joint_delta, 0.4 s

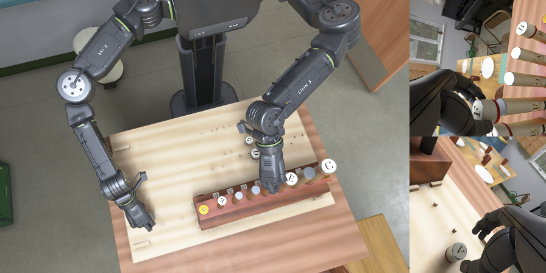R joints 80 58 -104 70 96 -30 -5, 614 -389 79, 0 0 -100, 96 27 0, 41, tips 13 13 104, 20 66 105, 5 66 105, -8 34 56, -18 33 50. L joints 112 8 -110 76 71 -65 35, 644 2 322, 23 43 -87, -87 50 2, 27, tips 12 -18 104, 21 -58 105, 5 -58 105, -8 -36 47, -18 -36 42. Torso joints 873. Base. Camera 753 -219 1133, -32 8 -94, 27 96 -1

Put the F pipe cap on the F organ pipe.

R500500500500500500500501t500500500i500500500m500501500r500500500l500500499 L498484486494473495519485t503483496i498509498m500507498r499499500l500500500 B500500500
